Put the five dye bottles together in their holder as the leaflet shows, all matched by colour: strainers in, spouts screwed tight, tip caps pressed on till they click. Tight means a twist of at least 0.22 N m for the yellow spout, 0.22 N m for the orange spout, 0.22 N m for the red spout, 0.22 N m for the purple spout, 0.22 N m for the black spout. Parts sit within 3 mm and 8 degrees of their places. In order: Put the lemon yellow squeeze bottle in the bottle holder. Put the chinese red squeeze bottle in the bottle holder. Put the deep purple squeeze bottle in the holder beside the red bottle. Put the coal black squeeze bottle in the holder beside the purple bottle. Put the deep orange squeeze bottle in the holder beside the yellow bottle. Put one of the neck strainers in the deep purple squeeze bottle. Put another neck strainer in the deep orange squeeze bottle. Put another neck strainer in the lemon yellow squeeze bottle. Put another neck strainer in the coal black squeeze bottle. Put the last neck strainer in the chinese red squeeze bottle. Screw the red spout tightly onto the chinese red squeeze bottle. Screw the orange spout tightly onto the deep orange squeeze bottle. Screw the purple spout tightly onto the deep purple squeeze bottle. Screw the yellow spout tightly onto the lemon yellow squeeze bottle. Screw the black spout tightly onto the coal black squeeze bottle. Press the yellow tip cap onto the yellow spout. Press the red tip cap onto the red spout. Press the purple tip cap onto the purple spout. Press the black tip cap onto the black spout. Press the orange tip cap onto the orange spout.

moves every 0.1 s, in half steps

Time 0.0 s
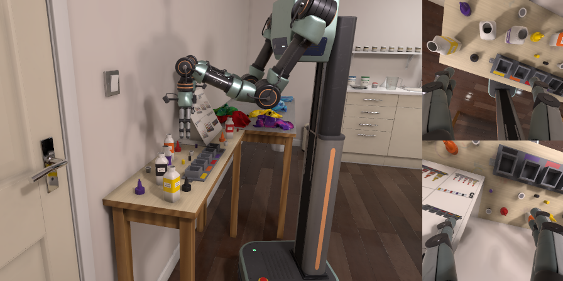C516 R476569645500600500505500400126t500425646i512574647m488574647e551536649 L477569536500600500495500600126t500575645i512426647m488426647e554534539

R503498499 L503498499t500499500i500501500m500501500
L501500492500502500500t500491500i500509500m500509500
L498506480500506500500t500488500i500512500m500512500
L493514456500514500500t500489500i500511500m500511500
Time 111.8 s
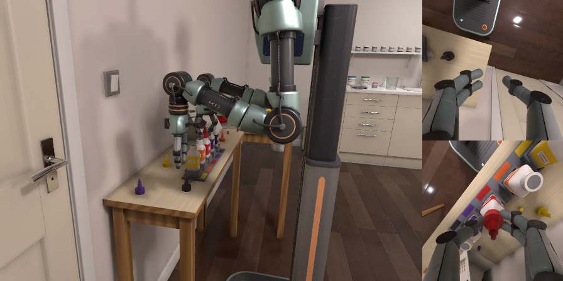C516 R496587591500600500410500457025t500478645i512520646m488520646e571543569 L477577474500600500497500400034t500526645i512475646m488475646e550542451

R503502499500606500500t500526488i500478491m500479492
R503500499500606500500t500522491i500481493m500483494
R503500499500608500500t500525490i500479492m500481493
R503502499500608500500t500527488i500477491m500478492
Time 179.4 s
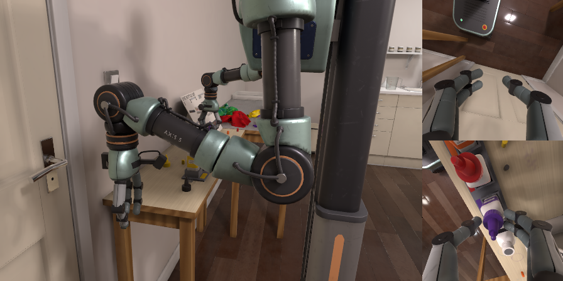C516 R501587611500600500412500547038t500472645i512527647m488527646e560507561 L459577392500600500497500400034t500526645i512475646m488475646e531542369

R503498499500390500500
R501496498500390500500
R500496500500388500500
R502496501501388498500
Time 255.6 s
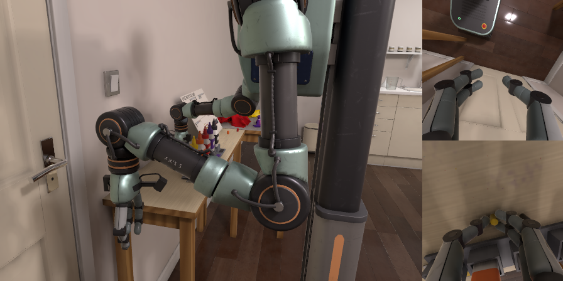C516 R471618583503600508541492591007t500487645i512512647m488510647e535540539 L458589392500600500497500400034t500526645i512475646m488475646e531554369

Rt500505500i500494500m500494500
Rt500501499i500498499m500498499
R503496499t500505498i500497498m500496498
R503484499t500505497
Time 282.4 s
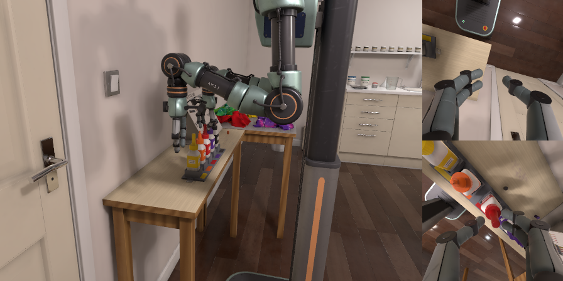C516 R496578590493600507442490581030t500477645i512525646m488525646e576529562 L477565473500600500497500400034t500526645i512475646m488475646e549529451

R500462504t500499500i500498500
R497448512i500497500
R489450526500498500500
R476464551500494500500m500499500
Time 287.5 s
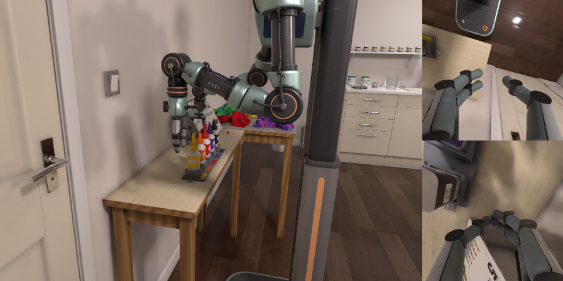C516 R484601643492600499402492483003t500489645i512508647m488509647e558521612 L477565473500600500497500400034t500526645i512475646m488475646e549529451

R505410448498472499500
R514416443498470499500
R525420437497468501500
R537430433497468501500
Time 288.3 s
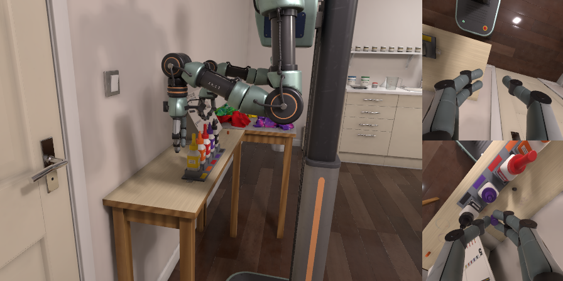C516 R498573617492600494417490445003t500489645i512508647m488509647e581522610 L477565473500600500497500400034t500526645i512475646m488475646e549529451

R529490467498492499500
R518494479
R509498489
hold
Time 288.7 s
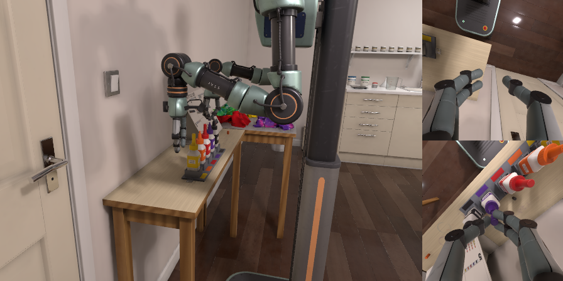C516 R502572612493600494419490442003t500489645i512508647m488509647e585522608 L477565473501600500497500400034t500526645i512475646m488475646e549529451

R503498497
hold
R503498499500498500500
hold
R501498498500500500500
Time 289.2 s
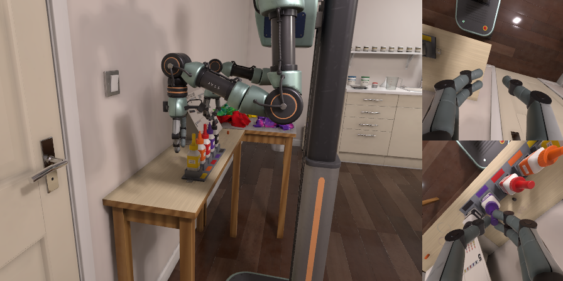C516 R502572612493600493419490442003t500489645i512508647m488509647e585522608 L477565473500600500497500400034t500526645i512475646m488475646e549529451

Rt500506498i500496498m500495498
R503502499i500495498m500494498
R503504499t500507497
R503506497
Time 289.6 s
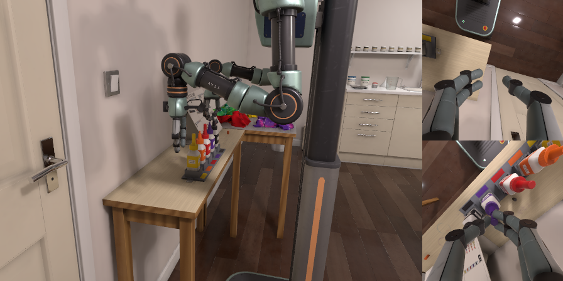C516 R502573612493600493419490442002t500489645i512508647m488509647e585522607 L477565473500600500497500400034t500526645i512475646m488475646e549529451

R503508497
R503508499
R503508499
R501508498
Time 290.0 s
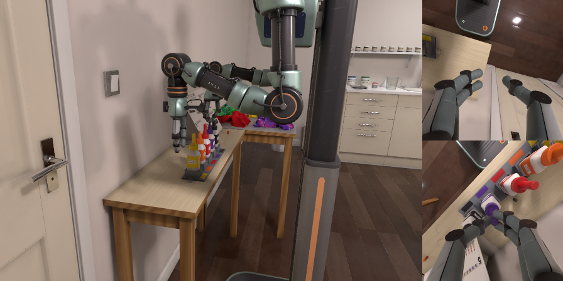C516 R502575612493600493419490442002t500490645i512508647m488509647e585523606 L477565473500600500497500400034t500526645i512475646m488475646e549529451

R503508499
R503506499
R503506499
R501504498
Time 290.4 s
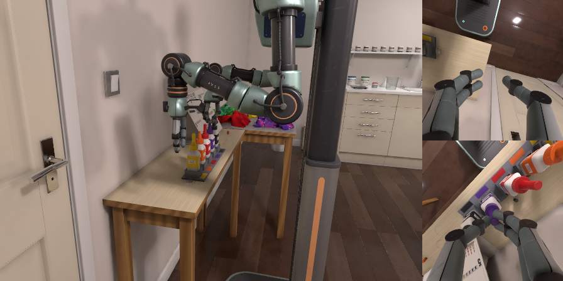C516 R502577612493600493419490442002t500490645i512508647m488509647e585523605 L477565473500600500497500400034t500526645i512475646m488475646e549529451

R503502499
hold
R503498499
hold
hold
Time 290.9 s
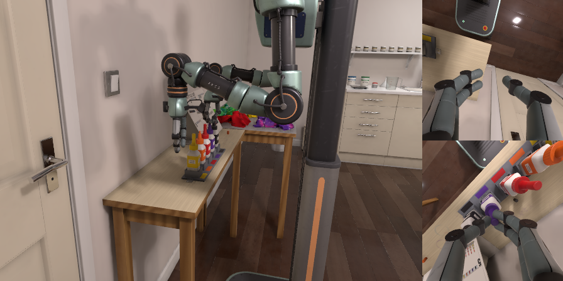C516 R502576612493600493419490442002t500490645i512508647m488509647e585523605 L477565473500600500497500400034t500526645i512475646m488475646e549529451

hold
hold
hold
R503502499t500507497i500495498m500492497
R503504499t500510496i500493497m500490496
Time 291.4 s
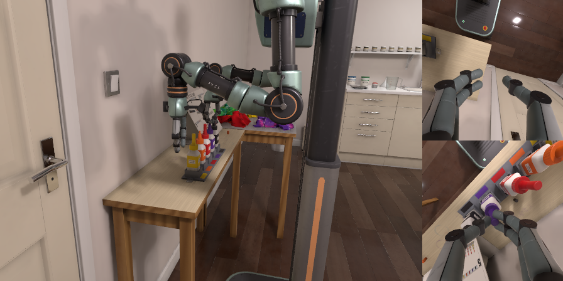C516 R502577612493600493419490442002t500490645i512508647m488509647e585523605 L477565473500600500497500400034t500526645i512475646m488475646e549529451

R503506499
R503510499i500493497
R502510501t500510495
R502510501
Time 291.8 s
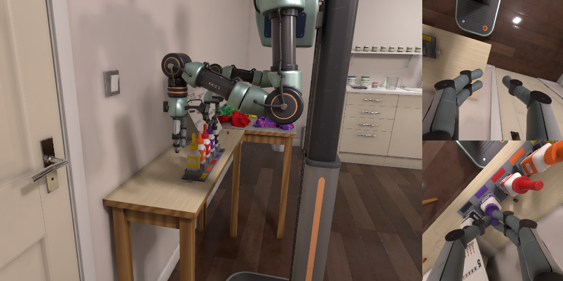C516 R502577612493600493419490442001t500490645i512507646m488509646e585523605 L477565473500600500497500400034t500526645i512475646m488475646e549529451

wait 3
Rt500507497i500495498m500493497
R503504499t500499499i500503499m500501499
Rt500489501i500512501m500511500
Rt500486501i500515501m500513500
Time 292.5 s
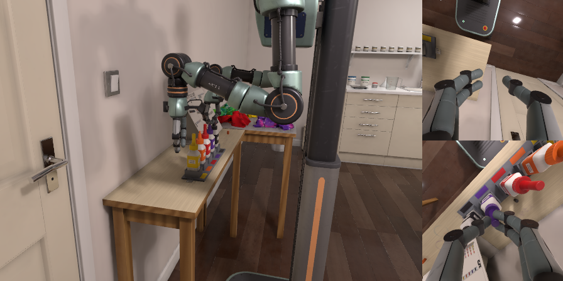C516 R502578612493600493419490442002t500490644i512508645m488510646e585524605 L477565473500600500497500400034t500526645i512475646m488475646e549529451

Rt500486502i500516502m500514501
Rt500493501i500509501
Ri500503500m500503500
R503494499
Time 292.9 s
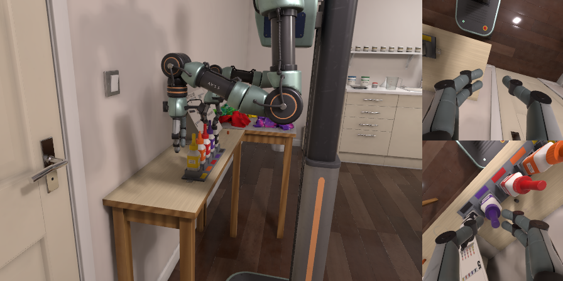C516 R502578612493600493419490442030t500476646i512523647m488523647e585524604 L477565473501600500497500400034t500526645i512475646m488475646e549529451

R503482499
R500466500500502500500
R488450497501512498500
R474444495501526498500
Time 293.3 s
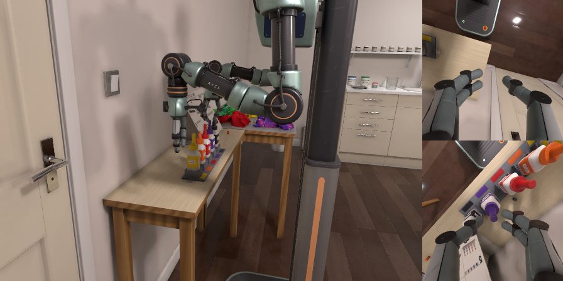C516 R501572612493600494417491445030t500476646i512523647m488523646e583523606 L477565473500600500497500400034t500526645i512475646m488475646e549529451

R450456489502546496500
R431482483500564496500
R424514478501582494500
R433542478502592494500
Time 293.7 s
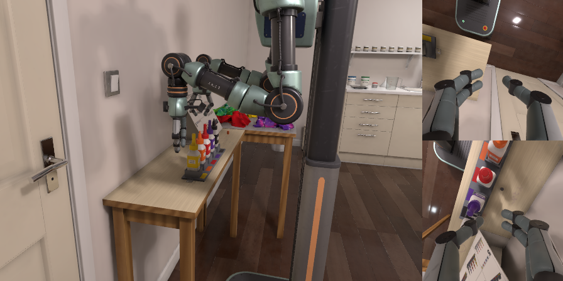C516 R488568609495600497401494487030t500476646i512523647m488523646e567528596 L477565473500600500497500400034t500526645i512475646m488475646e549529451

R449560476503600497500
R465570476503600499500
R479576478504598500500
R486580477504600500500
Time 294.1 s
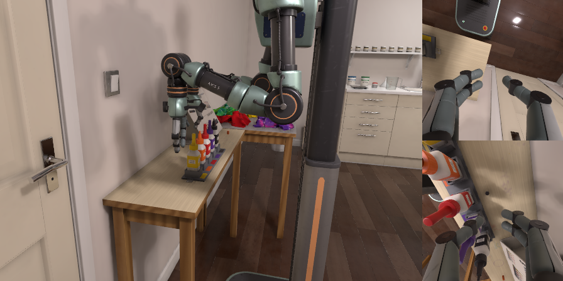C516 R479581605497600501413497549030t500476646i512523647m488523646e557529584 L477565473500600500497500400034t500526645i512475646m488475646e549529451

R492582473506598502500
R496586470505594504500
R502580470505578504500
R506564476505558504500
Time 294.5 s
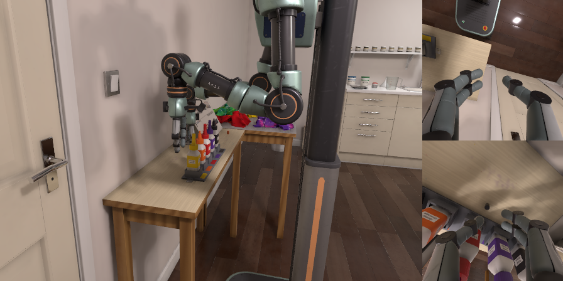C516 R477601599499600507471493596030t500476646i512523647m488523646e554529576 L477565473500600500497500400034t500526645i512475646m488475646e549529451

R508546482503538503500
R507526490501520503500
R504512495
R503504499500502500500
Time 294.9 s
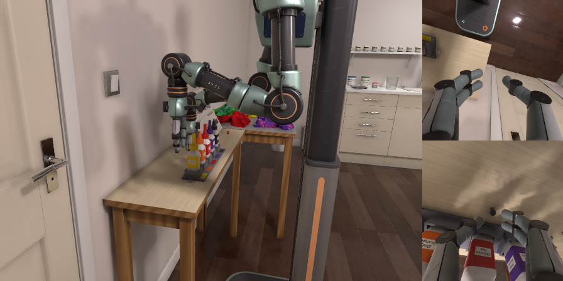C516 R478609596499600508490492599030t500476646i512523647m488523646e553528574 L477565473500600500497500400034t500526645i512475646m488475646e549529451

R502498501
hold
R503500499t500503500i500497500m500497500
R502508501t500506498i500496499m500497499
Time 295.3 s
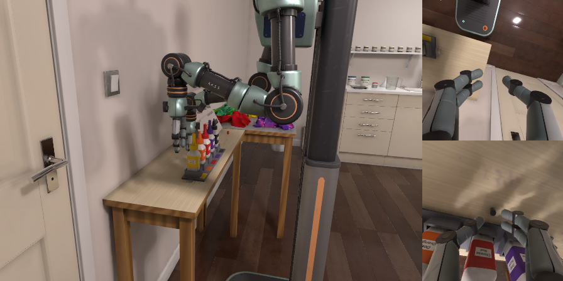C516 R478609596499600508490492599028t500477646i512522647m488522646e553528574 L477565473500600500497500400034t500526645i512475646m488475646e549529451

R502520501t500503500i500497500m500497500
R502532501t500506498i500495499m500496499
R500536500t500499501i500500501m500499501
R500528500i500501500
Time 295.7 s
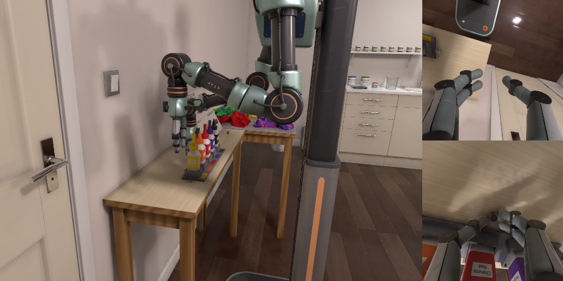C516 R478616596499600508490492599021t500481645i512519647m488519646e551528576 L477565473500600500497500400034t500526645i512475646m488475646e549529451

R502518501
R503508499i500501500
hold
hold
hold
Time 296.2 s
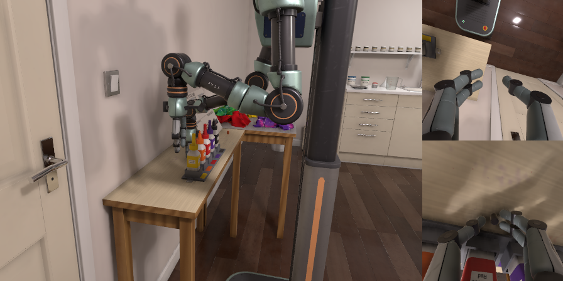C516 R478618596499600508490492599024t500479646i512520647m488520647e550528576 L477565473500600500497500400034t500526645i512475646m488475646e549529451

Rt500506500i500495500m500494500
R500500500
Rt500506500i500495500m500494500
Rt500506500i500495500m500494500
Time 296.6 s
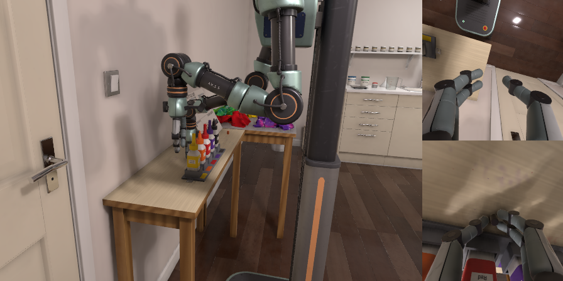C516 R478618596499600508490492599013t500485646i512516647m488514647e550528576 L477565473501600500497500400034t500526645i512475646m488475646e549529451

Rt500506500i500495500m500494500
Rt500506500i500495500m500494500
Rt500506500i500495500m500494500
Rt500502499i500499499m500498499
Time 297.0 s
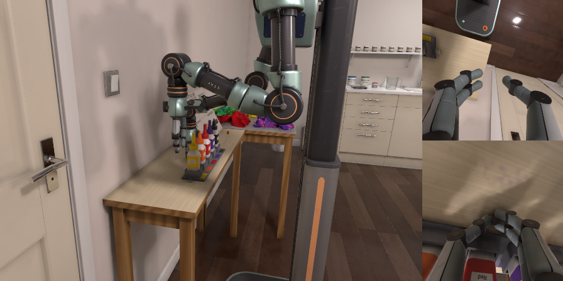C516 R478618596499600508490492599004t500490647i512512647m488510648e550528576 L477565473500600500497500400034t500526645i512475646m488475646e549529451

Rt500505497i500497498m500496497
R502496501i500496498m500496497
R502484501t500506498m500495498
R503464499
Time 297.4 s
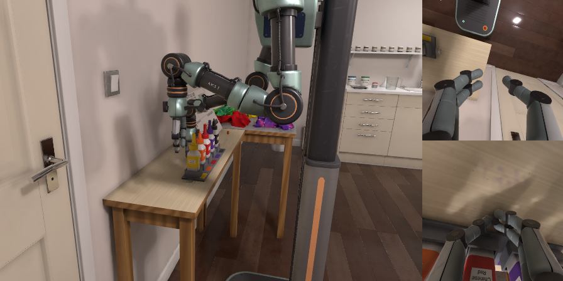C516 R478616596499600508490492599003t500490646i512511646m488510647e550528576 L477565473501600500497500400034t500526645i512475646m488475646e549529451

R505436498500502500500t500505498
R507412499500504500500
R508398497500504500500
R513394495500506500500
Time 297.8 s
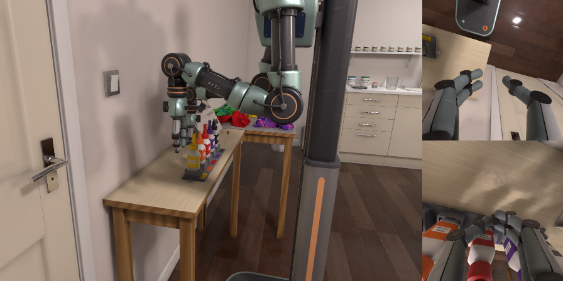C516 R479597595499600508493492599003t500490646i512511646m488510647e556529573 L477565473501600500497500400034t500526645i512475646m488475646e549529451

R519392495501506498500
R525394493501506498500
R536400492500508500500
R549406493500508500500
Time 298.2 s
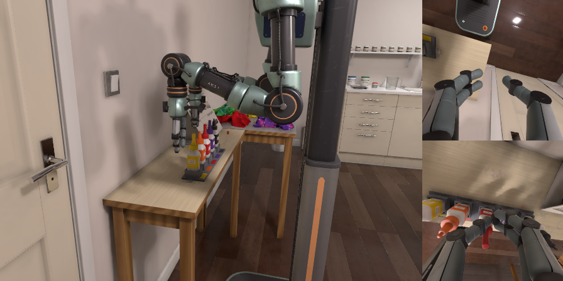C516 R485575594498600509498491600003t500490646i512511646m488510647e561529568 L477565473501600500497500400034t500526645i512475646m488475646e549529451

R569424492501506498500
R585446491501506498500
R597476492501506498500
R601500493
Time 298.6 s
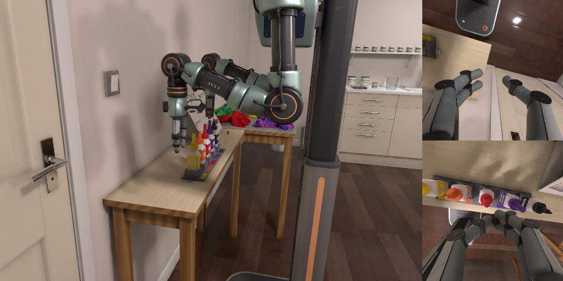C516 R501566592499600509502491600003t500490645i512511646m488509647e574529563 L477565473501600500497500400034t500526645i512475646m488475646e549529451

R589512495500502500500
R571516496
R547514496
R529510497
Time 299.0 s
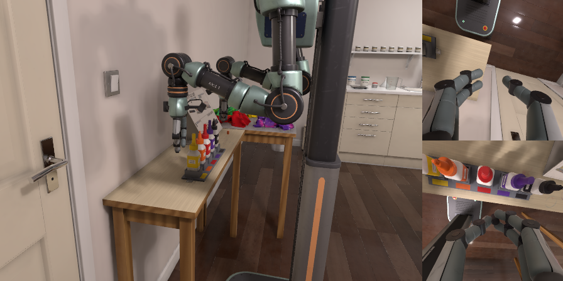C516 R517569591499600509503491600003t500490645i512511646m488509647e591526562 L477565473500600500497500400034t500526645i512475646m488475646e549529451

R513502499501500498500
R504500500
hold
hold
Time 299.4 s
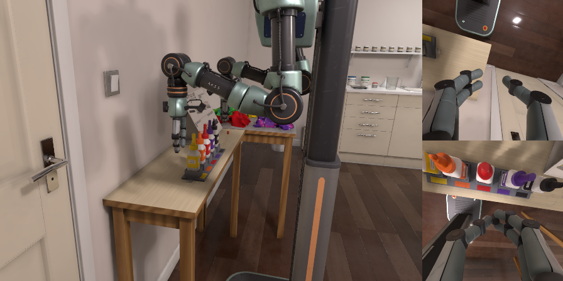C516 R518569591500600509503491600003t500490645i512511646m488509647e592525562 L477565473500600500497500400034t500526645i512475646m488475646e549529451

B500499500
B504493500
B511481500
B519468500
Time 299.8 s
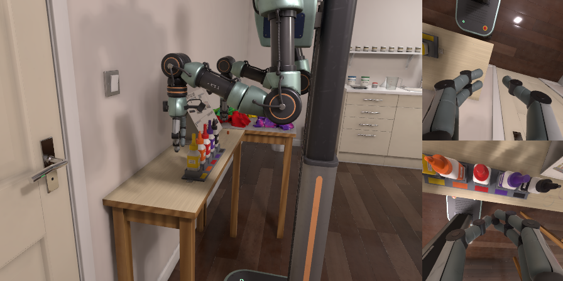C516 R517568595499599510503490599003t500490645i512511646m488509647e591525566 L476565477500600501497501400034t500526645i512475646m488475646e548529455

B525458500
B528452500
B530449499
B528453499
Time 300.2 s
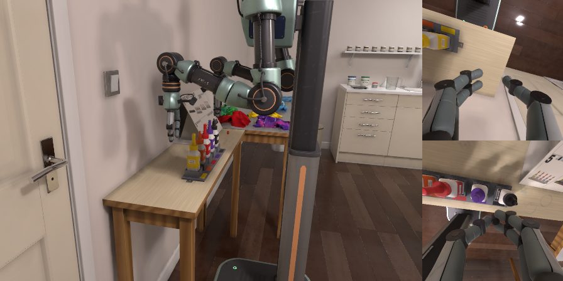C516 R510569618500600509503491600003t500490645i512511646m488509647e585526588 L469565500500600500497500400034t500526645i512475646m488475646e542529477

B523461500
B516473500
B509485500
hold
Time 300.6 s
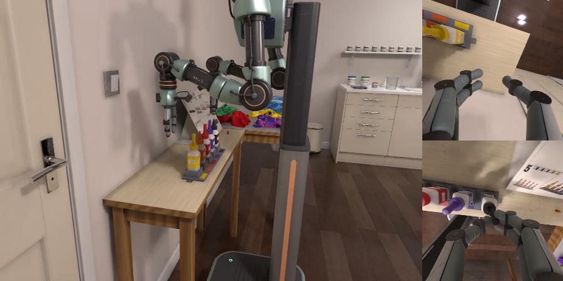C516 R506569633500600509503491600003t500490645i512511646m488509647e581525601 L465565515501600499497499400034t500526645i512475646m488475646e538529491

hold
hold
hold
hold
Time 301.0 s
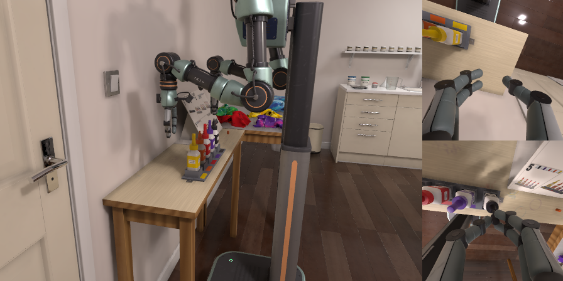C516 R506569631500600510503490599003t500490645i512511646m488509647e581525602 L465565513500600500497500400034t500526645i512475646m488475646e538529491

hold
hold
hold
hold
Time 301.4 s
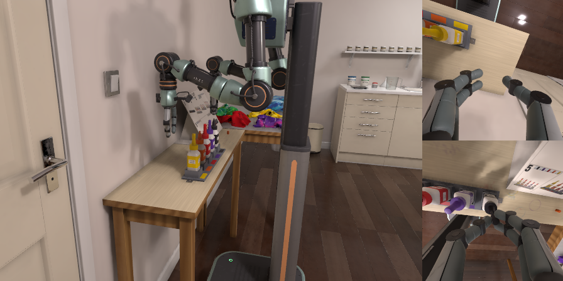C516 R506569632500600509503491600003t500490645i512511646m488509647e580525602 L465565513500600500497500400034t500526645i512475646m488475646e537529491

hold
R503506499
R503512499
R503512499
